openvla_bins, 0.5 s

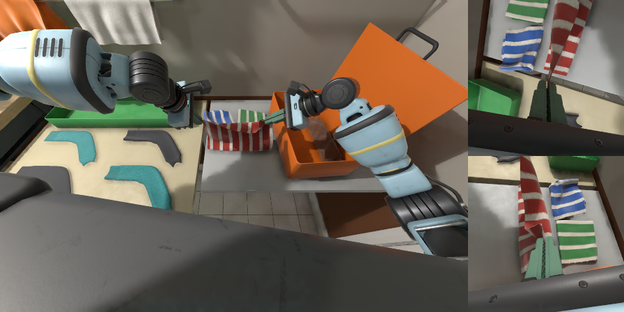R 120 -121 529, -66 15 74, -3 -99 17, 2. L -117 -115 503, 23 16 96, 2 99 -17, 2. Base. Head 9 57. Camera 1308, 0 -54 -84

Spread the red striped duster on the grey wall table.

129 155 135 134 147 125 0 129 160 137 132 126 129 13 128 128 128 128 128
